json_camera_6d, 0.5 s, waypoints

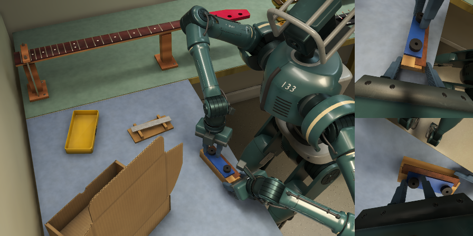R 117 112 1369, 1 70 72, 88 34 -34, 35. L 187 204 1328, -37 1 93, 84 -43 33, 58. Base. Camera 1116, -1 -70 -72
{"right": {"position": [0.117, 0.112, 1.369], "rotation": [0.478, -0.630, 0.611, 0.878, 0.339, -0.338], "gripper": 0.035}, "left": {"position": [0.187, 0.204, 1.328], "rotation": [-0.403, -0.902, -0.155, 0.838, -0.431, 0.335], "gripper": 0.058}, "base": [0.000, 0.000, 0.000]}

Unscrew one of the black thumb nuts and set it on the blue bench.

{"right": {"position": [0.116, 0.112, 1.370], "rotation": [1.000, -0.006, -0.001, 0.004, 0.714, -0.700], "gripper": 0.035}, "left": {"position": [0.187, 0.206, 1.329], "rotation": [-0.402, -0.903, -0.148, 0.840, -0.429, 0.333], "gripper": 0.055}, "base": [-0.001, 0.000, 0.000]}
